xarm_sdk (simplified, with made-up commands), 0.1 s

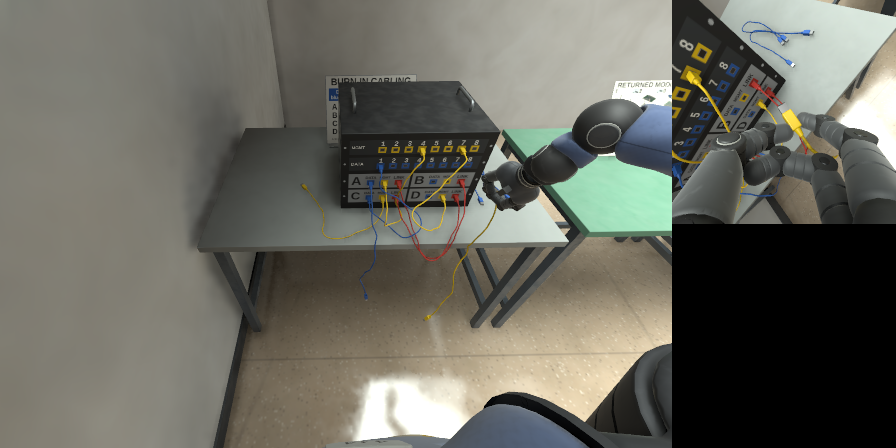R 637 -610 1030, 55 -20 -81, -81 -37 -46, 0, tips 0 0 168, 15 25 176, -15 -24 120. Base. Head -14 46. Camera 131 -29 1573, 67 -16 -72, -24 -97 -1
arm.set_servo_cartesian([637.4, -610.3, 1029.7, -150.4, -21.3, -77.4])
arm.set_gripper_position(0)
arm.move_thumb(0.0, 0.3, 167.9)
arm.move_index(15.2, 25.0, 176.4)
arm.move_middle(-15.2, -24.1, 119.8)
base.move(0.0, 0.0, 0.0)
head.move(-13.7, 46.2)

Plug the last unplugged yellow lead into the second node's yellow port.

arm.set_servo_cartesian([646.9, -610.1, 1027.1, -159.2, -29.0, -67.1])
arm.move_thumb(0.0, 15.2, 157.3)
arm.move_index(15.2, 0.7, 166.9)
arm.move_middle(-15.2, -25.2, 118.7)
head.move(-13.6, 46.2)
